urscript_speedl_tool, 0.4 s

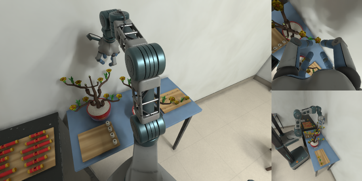R -163 402 673, -23 91 33, 79 -3 62, 41, tips 0 -30 158, 30 0 158, 0 30 157, -30 0 157. Base. Head -45 44. Camera 788, 0 69 72, 100 0 0

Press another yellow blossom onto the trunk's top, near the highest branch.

speedl(in_tool([-0.133, 0.202, 0.023, -0.06, -0.11, -0.28]), a=5)
rq_move(191)
set_thumb([0.000, 0.000, 0.000])
set_index([0.000, 0.000, 0.000])
set_middle([0.000, 0.000, 0.000])
set_ring([0.000, 0.000, 0.000])
set_base([0.000, 0.000, 0.000])
set_head([0.00, 0.00])
